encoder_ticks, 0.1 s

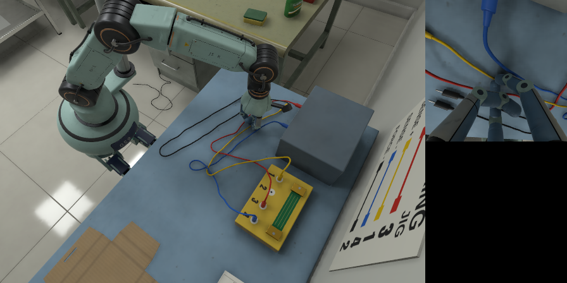R joints -26 25 75 -9 69 135, 518 228 15, -1 -5 -100, -27 -96 5, 11, tips 0 28 103, 7 3 147, -5 1 146. Torso joints 55. Base. Camera 723 -209 744, -33 37 -87, 81 58 -6
1747,2338,2905,1944,2833,3583,11,0,28,103,7,3,147,-5,1,146,55,0,0,2048

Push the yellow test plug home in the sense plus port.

1746,2339,2905,1945,2832,3582,0,0,28,101,0,0,144,1,0,143,55,0,0,2048
